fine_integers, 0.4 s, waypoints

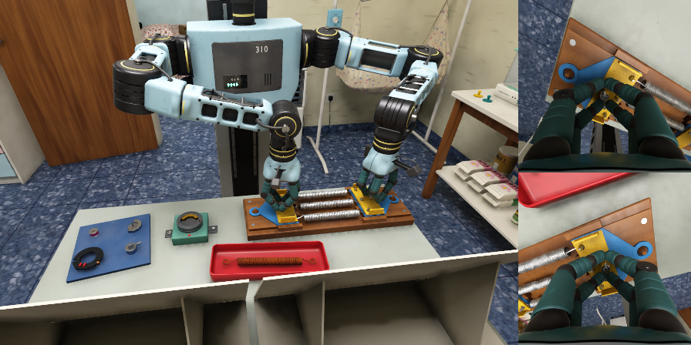R 426 25 43, 0 0 -100, -40 -92 0, 0, tips 18 -5 131, 19 8 130, -19 9 131, -19 -6 131. L 441 267 41, 0 0 -100, 41 -91 0, 0, tips 19 6 130, 19 -7 130, -19 -8 131, -19 8 131. Base. Camera 997 -133 535, -81 15 -56, 19 98 -1
42631,2471,4253,30748,-6368,-6,0,1835,-549,13063,1857,759,13030,-1857,927,13119,-1857,-645,13134,44080,26674,4122,-30676,-6643,-10,0,1875,648,13046,1857,-674,13046,-1857,-775,13115,-1857,803,13108,0,0,0

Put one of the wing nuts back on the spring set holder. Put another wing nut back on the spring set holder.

42600,2495,4184,30751,-6374,4,884,1835,-1417,13107,1857,1414,13078,-1857,1274,13059,-1857,-1253,13078,44098,26690,4113,-30678,-6649,-13,645,1875,1314,13099,1857,-1280,13101,-1857,-1282,13066,-1857,1309,13060,-7,-6,0
